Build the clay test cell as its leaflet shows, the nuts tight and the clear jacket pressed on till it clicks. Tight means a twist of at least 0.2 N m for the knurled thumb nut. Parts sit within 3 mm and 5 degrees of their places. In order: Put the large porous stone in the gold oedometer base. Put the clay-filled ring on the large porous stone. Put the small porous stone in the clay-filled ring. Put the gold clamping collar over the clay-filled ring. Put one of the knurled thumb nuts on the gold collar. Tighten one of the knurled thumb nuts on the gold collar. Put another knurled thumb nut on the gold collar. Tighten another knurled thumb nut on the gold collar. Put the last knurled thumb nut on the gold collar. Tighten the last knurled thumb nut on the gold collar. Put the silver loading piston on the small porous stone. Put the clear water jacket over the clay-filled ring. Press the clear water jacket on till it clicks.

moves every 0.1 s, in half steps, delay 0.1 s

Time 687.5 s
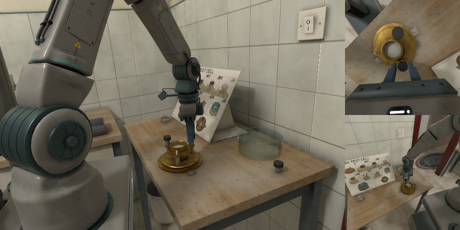C517 R508571420500600500507500600033e469446376

R498500499502382501500
R498500499500382500500
R500500500500382500500
R500500500499382502500
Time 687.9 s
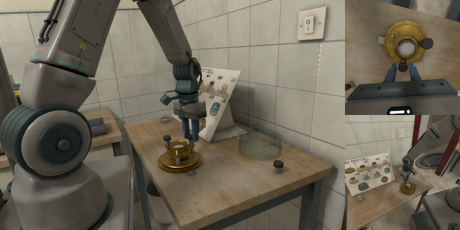C517 R508571420500600500429500570033e475446372

R500500500499382502500
R500500500502380501500
R500500500502380501500
R501500498500382500500e524504483
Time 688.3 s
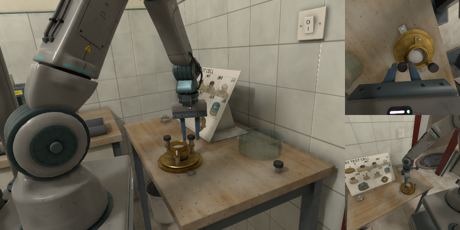C517 R508571420500600500400500491033e481447368

R500500500500382500500
R499500502502382501500
R500500500500382503500
R501500498500382500500
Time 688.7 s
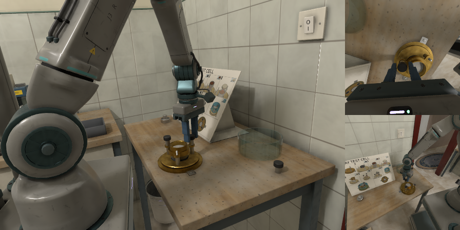C517 R508571420500600500442500419033e487448363

R498500499500380500500
R498500499502380501500
R500500500502382501500
R502500501502382501500
